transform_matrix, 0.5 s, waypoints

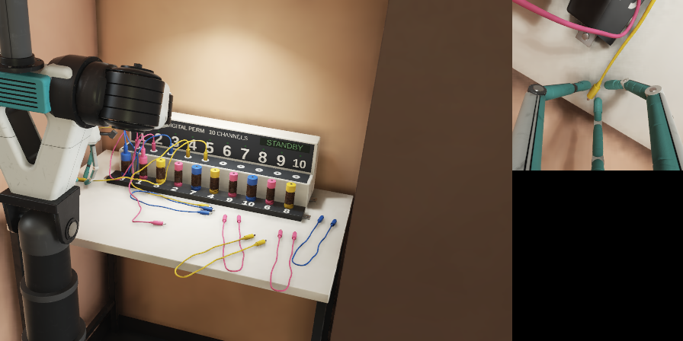R 578 253 15, 2 16 -99, -100 -8 -3, 26, tips 0 -20 199, 17 10 199, -17 10 199. Base. Camera -886 -646 864, 88 19 -43, 25 -97 8
matrix: 0.084 -0.996 0.018 0.578 -0.983 -0.080 0.162 0.253 -0.160 -0.031 -0.987 0.015; gripper: 0.026; thumb: 0.000 -0.020 0.199; index: 0.017 0.010 0.199; middle: -0.017 0.010 0.199
base: 0.000 0.000 0.000

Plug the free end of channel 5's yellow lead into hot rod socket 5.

matrix: 0.085 -0.996 0.019 0.578 -0.984 -0.081 0.161 0.252 -0.159 -0.033 -0.987 0.011; gripper: 0.012; thumb: 0.000 -0.011 0.199; index: 0.012 0.007 0.200; middle: -0.010 0.006 0.199
